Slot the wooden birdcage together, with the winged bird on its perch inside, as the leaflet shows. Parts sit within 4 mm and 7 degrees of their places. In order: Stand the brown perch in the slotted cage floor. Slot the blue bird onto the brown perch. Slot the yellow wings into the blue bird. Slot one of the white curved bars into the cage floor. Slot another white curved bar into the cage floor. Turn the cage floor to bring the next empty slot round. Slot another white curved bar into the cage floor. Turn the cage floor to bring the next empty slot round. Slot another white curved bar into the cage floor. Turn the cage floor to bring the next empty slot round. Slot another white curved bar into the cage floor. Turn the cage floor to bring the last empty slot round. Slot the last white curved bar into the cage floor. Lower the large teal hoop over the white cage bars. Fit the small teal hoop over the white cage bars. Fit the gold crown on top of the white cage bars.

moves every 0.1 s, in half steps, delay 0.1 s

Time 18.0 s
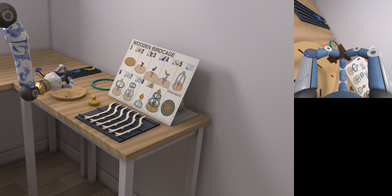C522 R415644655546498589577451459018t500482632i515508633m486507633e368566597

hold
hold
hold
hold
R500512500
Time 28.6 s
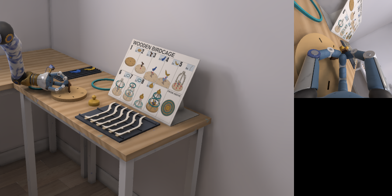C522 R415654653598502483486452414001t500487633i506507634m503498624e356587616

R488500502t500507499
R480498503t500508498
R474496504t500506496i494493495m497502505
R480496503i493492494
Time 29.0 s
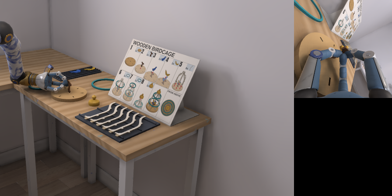C522 R413654654598502483486452414000t500489636i507508636m502499626e355587617

Rt500506495
hold
hold
R484494502t500505496i494493495m496502505
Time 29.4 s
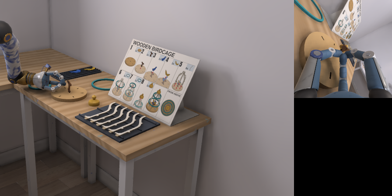C522 R410654654598502483486452414000t500489636i507508636m503499626e354587617

R469490503t500499497i501497496m489506506e479488508
R467486504t500490497i510503497m480511507e472484511
R476486505t500485499i515505497m477513507e475482507
R486492503t500487500i513505498m481511503
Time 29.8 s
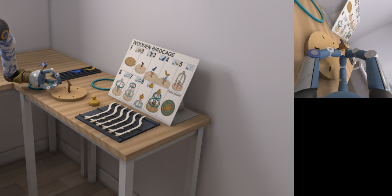C522 R405652655599502483486452414012t500483633i512509633m491505631e351585618

Rt500493500m490506501
Rt500498499
Rt500500499
hold
hold
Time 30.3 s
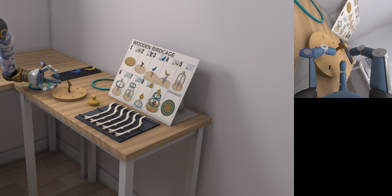C522 R404651655598502483486452414036t500473633i522513632m478513633e349584619

hold
R497492493497496503500
R494484485492488507500
R492478473488472518500
R490474463486456529500
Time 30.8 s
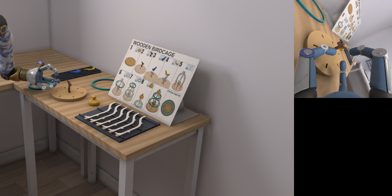C522 R403649653599505489493448415036t500474633i522513632m478513633e349579618

R488472458490446540500
R489476461496446546500
R490478463500446549500
R491478465498448550500
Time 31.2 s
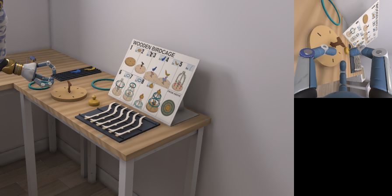C522 R401645646591534525540449424036t500474633i522513632m478513633e354553601

R492478462493448550500
R491478461488446547500
R490476459478442543500
R490476459468442534500
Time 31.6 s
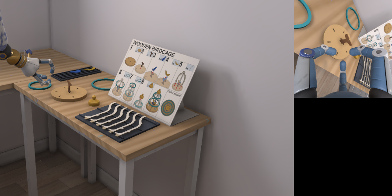C522 R397642639559563551580466450036t500474633i522513632m477513633e353532572

R491478461462444519500
R495482464463448504500
R497486475466460490500
R498492488472472477500
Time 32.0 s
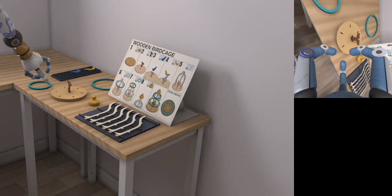C522 R394638631532581549594467493036t500474633i522513632m478513633e346525557

R496494495472474472500
R496488491462472489500
R495482482449468507500e458500540
R493478471447458512500e481502522
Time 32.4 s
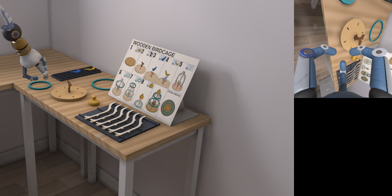C522 R393637628534586538589457517036t500474633i522513632m477513633e334522565

R490476463451448512500
R490476457458444514500
R486476454464440518500
R484472446471442520500
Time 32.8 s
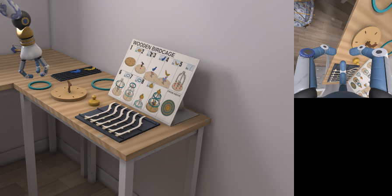C522 R390633619514598512575481563036t500474633i522513632m477513633e332522567

R481470439479446519500
R481474445486466514500
R485482461492484507500
R492492479
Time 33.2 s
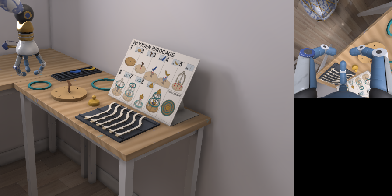C522 R385627607501600501553499585036t500474633i522513632m478513633e332521562

hold
hold
hold
R500498500
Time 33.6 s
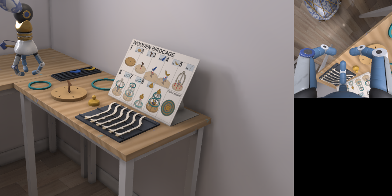C522 R384627605500600500551500586036t500474633i522513632m477513633e331520561

B504501500
B511503500
B520505500
B527507500
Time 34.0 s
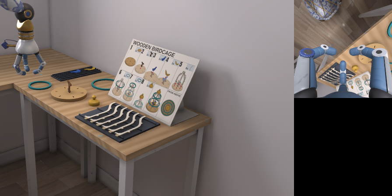C522 R386626607500600500551500586036t500474633i522513632m477513633e332520562

B532509500
B537510500
B542511500
B545512500
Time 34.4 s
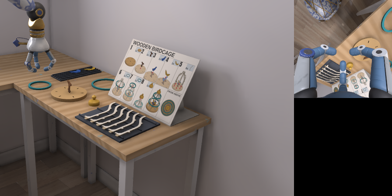C522 R393626617500600500551500586036t500474633i522513632m477513633e340520573

B545512500
B546512500
B545512500
B542511500
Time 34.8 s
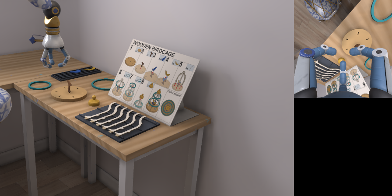C522 R407626636500600500551500586036t500474633i522513632m477513633e351520589

B537510500
B532509500
B526507500
B519505500
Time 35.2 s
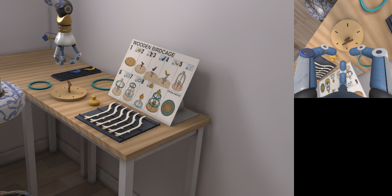C522 R416627649500600500551500586036t500474633i522513632m477513633e361520603

B511503500
hold
hold
hold
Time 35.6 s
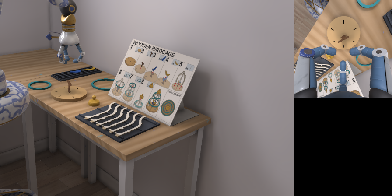C522 R418627652500600500551500586036t500474633i522513632m478513633e365520608

hold
Rt500501501i496498502m503498501
Rt500513505i492495503m508495503
Rt500511507i492495503
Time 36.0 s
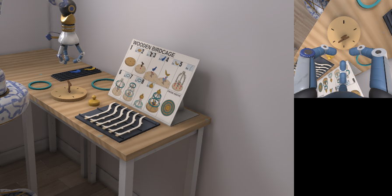C522 R418626652500600500551500586034t500474634i521512634m479512634e364520607

Rt500513504i492495502m508495502
Rt500517499i492495502m508495502
Rt500516497i492495501m509495501
Rt500510498i491495501m509495501
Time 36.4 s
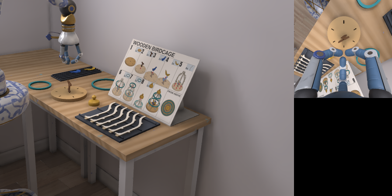C522 R418626652500600500551500586005t500494638i511506637m488506637e364520607

Rt500504500i491495500m509495500
Rt500503500i492495500m509495500
Rt500503500i493495501m507496501
Rt500503500i495497502m505497502
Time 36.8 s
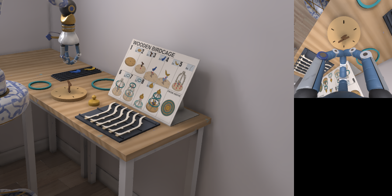C522 R418626652500600500551500586000t500496641i508505642m492505642e364520607

Rt500502501i497498502m503498502
R499502498t500500502i497499501m503499501
R493508492t500499502i497499500m503499500
R487520488
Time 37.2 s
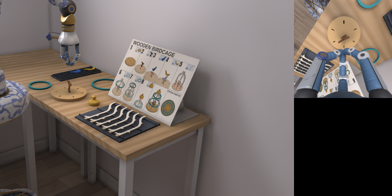C522 R418627651500600500551500586001t500494645i508504646m492504646e364520607

R493536494
R503548503
R507546508
R507534506
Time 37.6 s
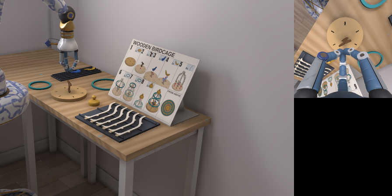C522 R417635651500600500551500586001t500493646i508504646m492504647e366521609

R503520503
R503510501
R500504500
hold
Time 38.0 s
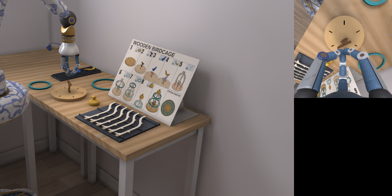C522 R418639651500600500551500586001t500493646i508504646m492504647e370523612

hold
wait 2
R500514500
R498526501501502502500
R498532501
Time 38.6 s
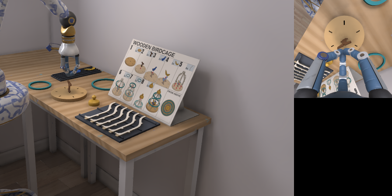C522 R418640651500600500551500586001t500493646i508504646m492504647e370523613

R500530500
R500524500
R500516500
R500510500
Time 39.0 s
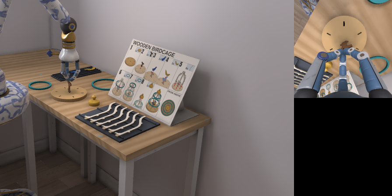C522 R418646652499600500552500585001t500493646i508504646m492504647e373525616

R500506500
R500506500i496499499
R498506501500498500500i494498499
R496508501i493498499
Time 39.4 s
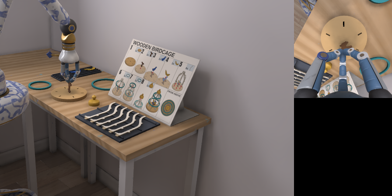C522 R417648652500600500552500585000t500493646i506503645m492504647e374525616

R496508501499496498500
R498512501i495499498
R498514501t500502499
R500516500i497500498
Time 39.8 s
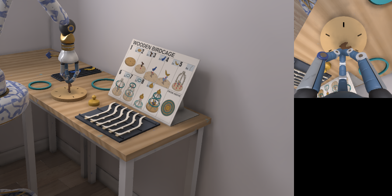C522 R417648652501600501550499586000t500492647i504503645m491504647e374525617

R500516500
R500518500i498501500
R499520498i500501502
R499522498i502502504
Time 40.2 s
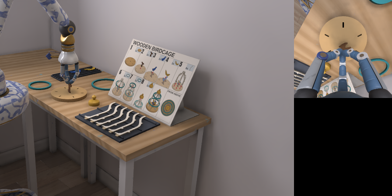C522 R417649652501600501550499586000t500492646i504503643m491504647e374526617

R499524498i501501504m507499497
Ri501500504m510498496
Ri501500504m507499497
Ri502501504m504499498
hold
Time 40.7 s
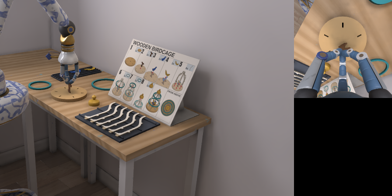C522 R417650653501600501550499586000t500490647i502501642m491504647e375526618

hold
R500526496m504499499
R502528495i503502505
R502530495i503502505
Ri503502505m504499498
hold
R502530495
Ri502502505
Ri502502504
Ri501502504
Ri500502504
Ri498501503
R502520493i497500503
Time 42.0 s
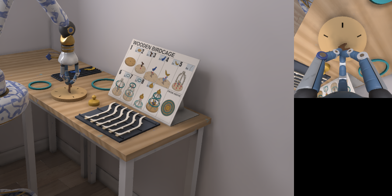C522 R417650653501600501550499587000t500490647i502501640m490504647e375526618

R502514493i496499502
R502508495i495498501
R499496498i499499503
R497490499i503500504
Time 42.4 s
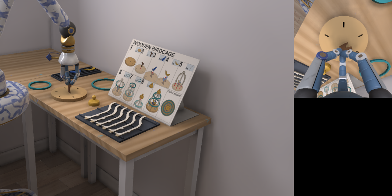C522 R417650652500600500550499586000t500490647i500501643m489505648e375526618

R500484500i505502504
R500484500i504502501
R500486500
hold
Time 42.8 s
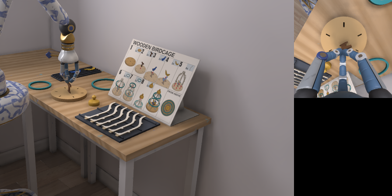C522 R417647652500600500550500586001t500490647i505503646m491504647e373525616

hold
hold
Rt500487499i509505500m492505500
Rm492505499
Rt500485500i509505499m492505499
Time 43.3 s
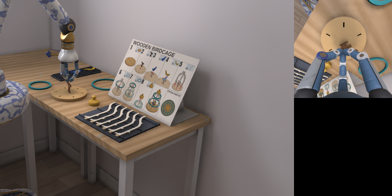C522 R417647652500600500550500586004t500489646i507505646m491505646e373525616

Rt500489501i511506501m489507501
Rt500493501i511506501m490506501
hold
hold
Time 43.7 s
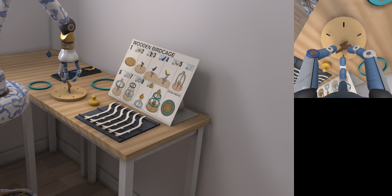C522 R417647652500600500550500586034t500472647i520512646m479512646e373525616

hold
hold
R506504493
R509508486
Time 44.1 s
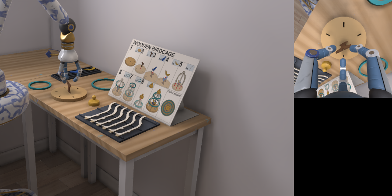C522 R417647652500600500550500586040t500472647i524514646m476514647e373525616

R508510488
R505510492
R501510497
R500510500
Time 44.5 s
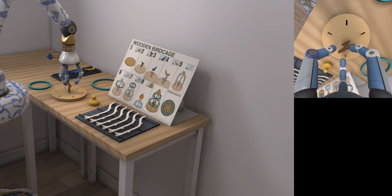C522 R418649650500600500550499586041t500472647i525514646m476514647e375526616

R499512503i500500501
R497512503498500501500i502501503
R497514503i503502504
R497516503
